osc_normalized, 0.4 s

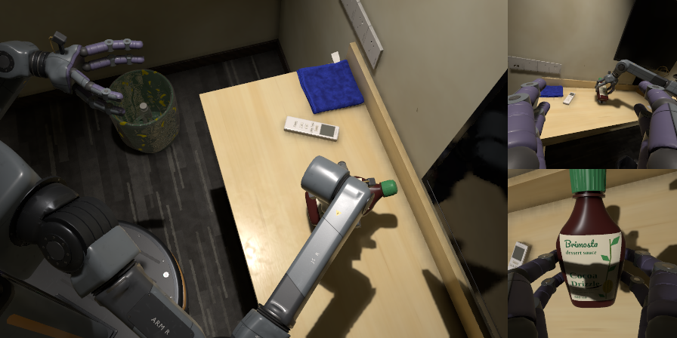R 498 -606 103, 31 -18 -93, -77 -62 -14, 97, tips 22 -59 176, 22 57 176, -22 57 176, -22 -58 176. L 431 -56 339, 37 -93 -7, -90 -38 23, 151, tips 22 88 176, 22 -88 176, -22 -88 176, -22 88 176. Camera -8 -625 1281, 37 20 -91, 49 -87 0

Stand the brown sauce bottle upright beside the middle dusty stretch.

[-0.177, -0.308, 0.053, -0.304, -0.314, 0.093, -0.10, 0.000, 0.000, 0.000, 0.000, 0.000, 0.000, 0.000, 0.000, 0.000, 0.000, 0.000, 0.000, 0.000, 0.001, 0.000, 0.000, 0.000, 0.000, -1.00, 0.000, 0.000, 0.000, 0.000, 0.000, 0.000, 0.000, 0.000, 0.000, 0.000, 0.000, 0.000]
